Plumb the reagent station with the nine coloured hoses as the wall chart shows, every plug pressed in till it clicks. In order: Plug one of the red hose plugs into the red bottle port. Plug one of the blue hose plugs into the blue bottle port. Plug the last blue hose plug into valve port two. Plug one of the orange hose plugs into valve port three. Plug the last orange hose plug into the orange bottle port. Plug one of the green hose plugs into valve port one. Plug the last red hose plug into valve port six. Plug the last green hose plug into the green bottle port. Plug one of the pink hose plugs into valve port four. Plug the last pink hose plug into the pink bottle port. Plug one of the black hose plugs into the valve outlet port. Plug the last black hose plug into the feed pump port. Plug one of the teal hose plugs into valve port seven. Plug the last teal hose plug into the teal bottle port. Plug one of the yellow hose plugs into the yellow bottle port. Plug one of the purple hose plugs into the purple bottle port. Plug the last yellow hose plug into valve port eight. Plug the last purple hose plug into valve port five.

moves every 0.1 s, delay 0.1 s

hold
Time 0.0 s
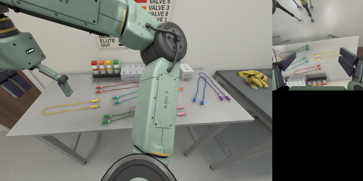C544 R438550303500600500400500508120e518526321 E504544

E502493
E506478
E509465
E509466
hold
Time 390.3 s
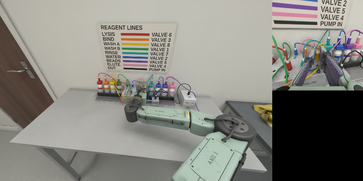C536 R514597394529509595596498471013e576575297 E506536

R500507500
R500508500e498501502
R500509500
R500509500
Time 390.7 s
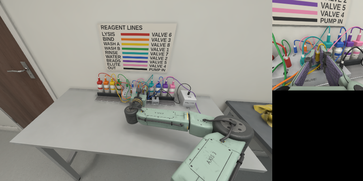C536 R514600394530509595596498471013e576576298 E506536

R500509500
R500510500
R500511500
R500511501
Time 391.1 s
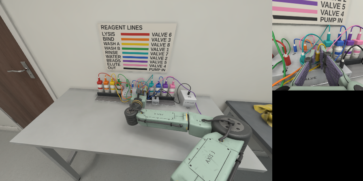C535 R514601394529507595596498471013e576577299 E506536

R500510501
R500506501
R500502501
R500502500
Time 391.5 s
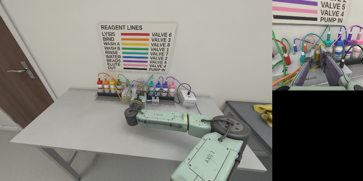C535 R514601394530506595596498471013e576578299 E506536

R500502500
hold
hold
R500500500
R500498500
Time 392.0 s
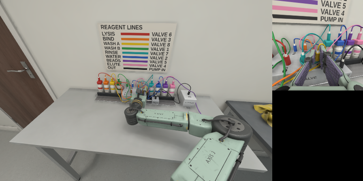C536 R514601394529508595596498471013e576577298 E506536

R500495499
R501492498
R502493493
R504497487
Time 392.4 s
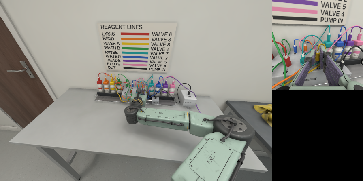C536 R514599393529509595596498471013e576576297 E506536

R506500485
R506501485
R504501489
hold
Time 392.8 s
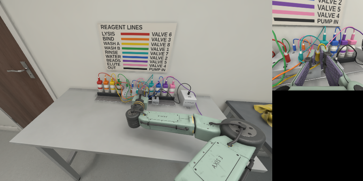C536 R516599387529509595596498471013e579575293 E506536

R499500504
R497500510
R495500514
R495500515
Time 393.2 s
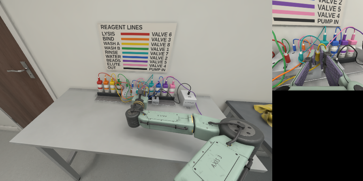C536 R516599389530509595596498471013e579575294 E506536

R496501511
R497500507
R498500504
hold
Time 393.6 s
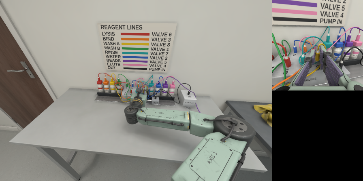C536 R514599393530509595596498470013e576576297 E506536

hold
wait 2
R500499499
R500498497
R500499495
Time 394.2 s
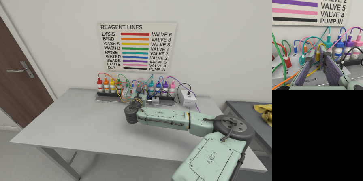C536 R514599394529509595596498471013e576576298 E506536

R500500493
R500502495
R500503498
R500503504
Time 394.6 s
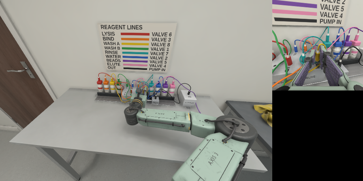C536 R514599391529509595596498471013e577576297 E506536

R501502508
R502500512
R503500514
R504500515
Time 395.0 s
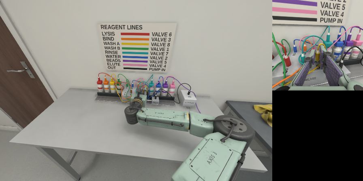C536 R515600394529509595596498471013e576576298 E506536

R503500515
R502500511
R501499507
R500496500
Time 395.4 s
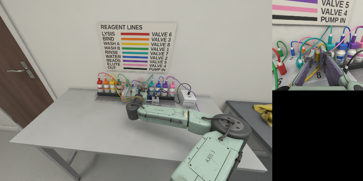C536 R516600400530509595595498470013e575576299 E506536

R499494495
R498495489
R496497485
R497498486
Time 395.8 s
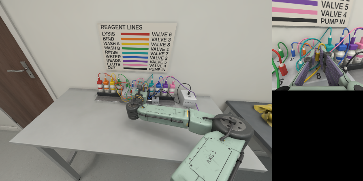C536 R516598398529509595596498471013e576575298 E506536

R498499490
R499500495
hold
hold
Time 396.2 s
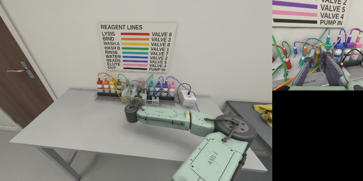C536 R514597394529509595596498471013e577575297 E506536

hold
R499501502499500499500
R498503504498499497500
R498504504
R499505501
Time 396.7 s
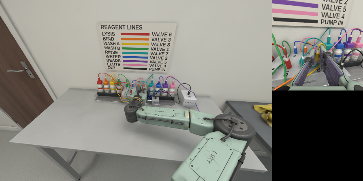C536 R514598394529510595596496471013e576575298 E506536

R500504500
R501502499
R503500492
R506500485e506496490
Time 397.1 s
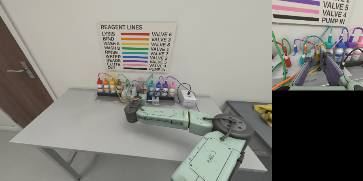C536 R514600395529510595596495471013e576575298 E506536

R508500483e507494488
R506500485e505496490
R505500488
R504500492
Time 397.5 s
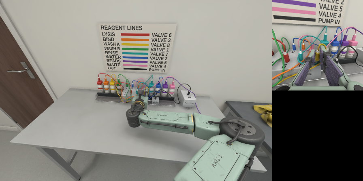C536 R516600388529510595596495472013e579574293 E506536

hold
R500500500
R495500509
R492499518
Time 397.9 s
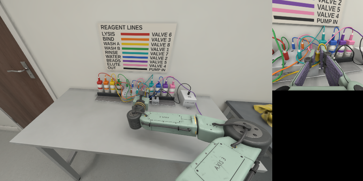C536 R517600386529510595596495472013e580573292 E506536

R491499520
R493500515
R497500508
R499501503
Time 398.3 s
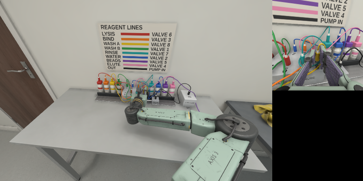C536 R514599393529510595596495471013e576574297 E506536

R500505500
R500509499
R500510500
R500511500
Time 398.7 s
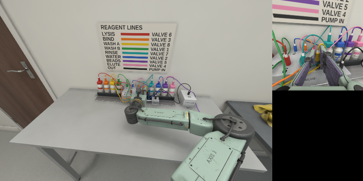C536 R514601394529509595596495471013e576575298 E506536

R500510500
R500510500
R500508500
R500506500
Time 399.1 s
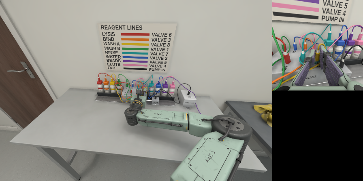C536 R514602394529508595596495471013e576577298 E506536

R500503501
R500499500
hold
R500499500
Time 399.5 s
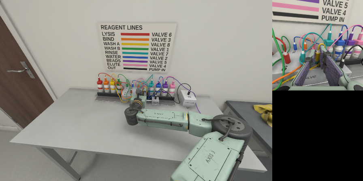C536 R514602394529509595596495471013e576576298 E506536

hold
hold
R500499500500500500514
R500500500500500500512
R500500499
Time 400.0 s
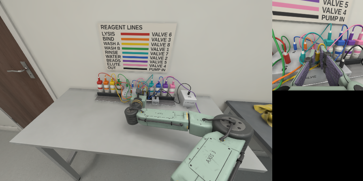C536 R514602394529510595596495471015e576576298 E506536

R500501497
R498499491
R496499485
R494498479499501500500
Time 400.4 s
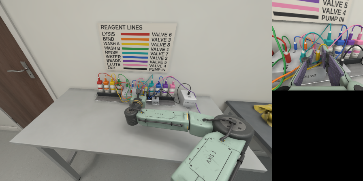C536 R514602392529510595596495472025e576576298 E506536

R493497475498501501500
R493496475493500502500
R494496476488500504500
R495496479482500505500
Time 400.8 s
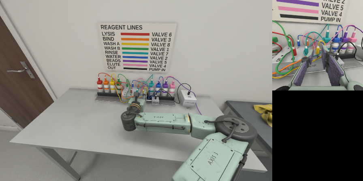C536 R511601383529514595596495471025e577575296 E506536

R496496480478500506500
R496495480477500507500
R496495480477500507500
R496495480476500507500
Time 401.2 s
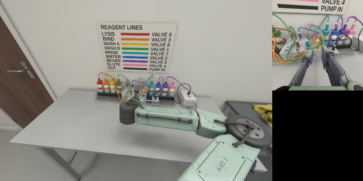C536 R509599374526543587596496473025e579571293 E506536

R496495480476500507500
R497494479477502508500
R499492480480505510520e499492501
R503487480486513515500e502481492
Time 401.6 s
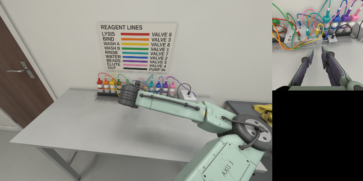C536 R507597365521571568596497473025e578568293 E506536

R509483481493521519500e504478484
R516480482497529522500e509477474
R522480485500534524500e511487472
R526481487501536523500e511494473
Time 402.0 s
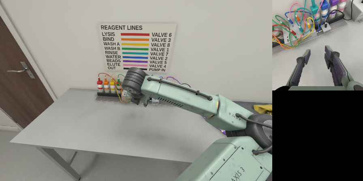C536 R510591357516583553584517448045e580561287 E506536

R530483487501537523500e511490466
R531485489501537521500e510488465
R532486489501538521500e509494468
R532488490501538521500e508502474
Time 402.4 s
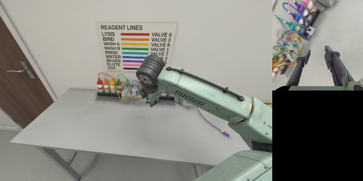C536 R522584351514587547538539416045e584557273 E506536

R533489491501538520500e507503475
R534490491500538519500e506502476
R534491491500539519500e504500477
R534491492500539518500e503498478
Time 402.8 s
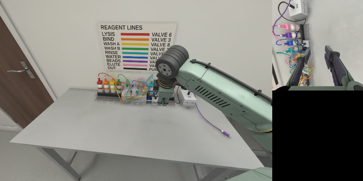C536 R535579347512590541477543413045e587557263 E506536

R535492492500539517500e502498479
R535492492500540516500e501497480
R535493492500541516500e500495480
R535494493499540515500e500495482
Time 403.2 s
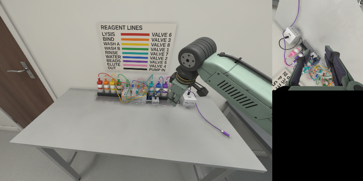C536 R550575343511593535425531442045e588557253 E506536

R535495493499540515500e499494484
R535496493499540514500e499495485
R535497493499540513500e498493486
R536497493499541513500e497491487
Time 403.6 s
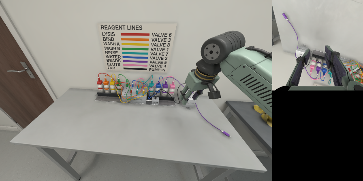C536 R564573340509595529401511494045e588555246 E506536

R536498493499541512500e497491489
R535499493498541511500e497492492
R535500494498542510500e496490494
R535501494498542510500e496491496
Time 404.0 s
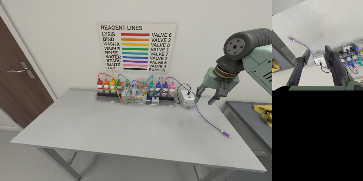C536 R579572337507597523414494551045e587552242 E506536

R536502494498542509500e497492497
R535503494498541508500e497492499
R535505494498541508500e497492501
R535507494497543507500e497493503
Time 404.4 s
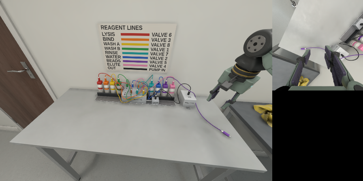C536 R593573334505599516459487590045e585548241 E506536

R534508495497542506500e498494505
R533510495497542505500e499496507
R533512495497542505500e499497508
R532515495497542504500e500499509
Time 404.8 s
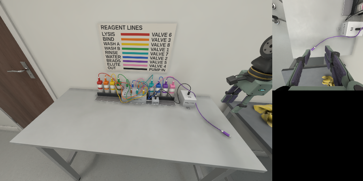C536 R608576331503599510520490597045e584546243 E506536

R531517496496542504500e500501510
R529521496496543503500e501503511
R526524496496543502500e502505511
R522527496496543501500e502506508
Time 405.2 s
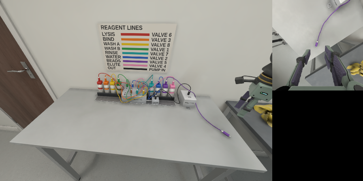C536 R621583329501600503573497569045e585546248 E506536

R518528498496541500500
R514530498496540500500
R510530498496537500500
R507526499496530499500e502507506
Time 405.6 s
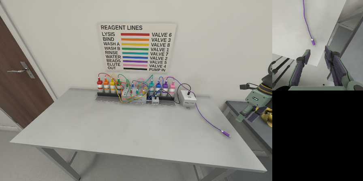C536 R629595328499600497599501515045e586550252 E506536

R504522500497523499500e501505505
R502513500499514499500e501503502
R501506500e501502500
R501501500500501500500
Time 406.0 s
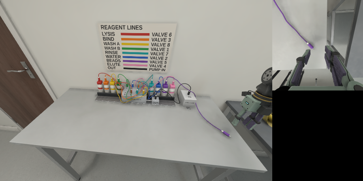C536 R631604327498600493598501481045e587552254 E506536

hold
hold
hold
R499500500500499500500
R498500500500497500500
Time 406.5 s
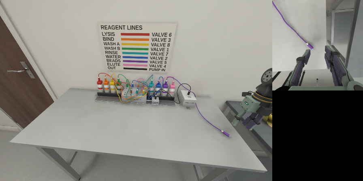C536 R631605327498600493598501480045e587553254 E506536

R495499501500491500500
R491500502501484500500
R486503503501475500500
R482507504500468500500e501501492
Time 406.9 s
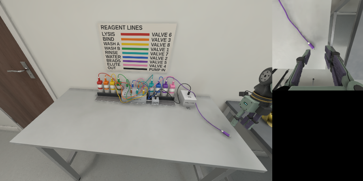C536 R629604328499600494600501492045e587553253 E506536

R482511505500466500500e501502493
R484513504500468500500
R489514502500474500500
R493512501500482500500
